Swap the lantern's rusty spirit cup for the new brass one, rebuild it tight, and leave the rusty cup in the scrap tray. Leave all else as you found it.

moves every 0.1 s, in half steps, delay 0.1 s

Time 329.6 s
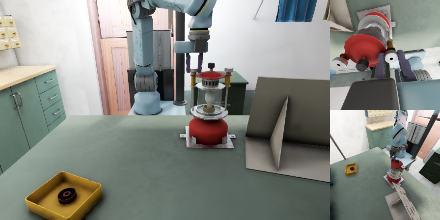C523 R526541424500600500401500510025e477483490

R494498491500604498490
R491498492498608498500
R489498494498606498500
R489498496498608498500
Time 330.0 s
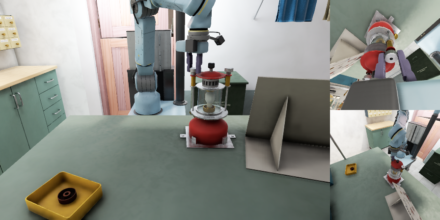C523 R525541422499600500438499578025e480483491

R488498498498606498500
R488498500498606498500
R487498502498604498500
R487498504500604498500e500494512
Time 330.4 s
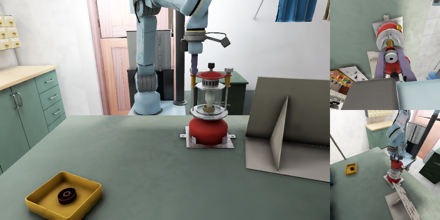C523 R522541421500600500514500599025e482482493

R489498506500604498500e498494512
R490498508500596498500
R492498509500582500500
R495498507500562500500
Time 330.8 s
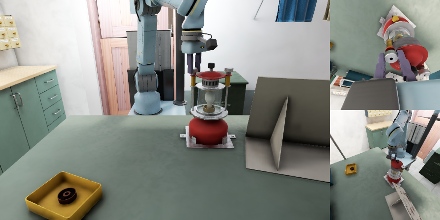C523 R520541422500600500579500561025e483481496

R497498504500528500500
R498498502500506500500
hold
hold
